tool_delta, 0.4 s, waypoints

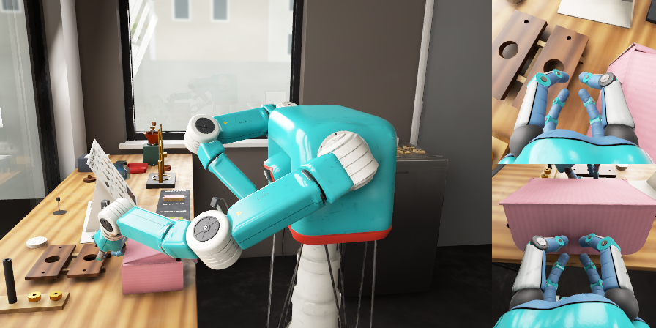R -132 499 1045, -87 47 -17, 19 62 76, 29, tips 0 -21 123, 19 0 123, 0 21 123, -21 0 124. L -381 511 1042, -36 70 61, 35 -51 79, 26, tips 0 19 123, 20 0 123, 0 -20 123, -20 0 123. Base. Camera 571, 0 24 97, 100 -1 0

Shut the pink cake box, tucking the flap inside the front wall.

R532468502499500500497t500500500i501500501m500497499r503500499 L499501500500501499501t500500500i500500500m500500500r499500501
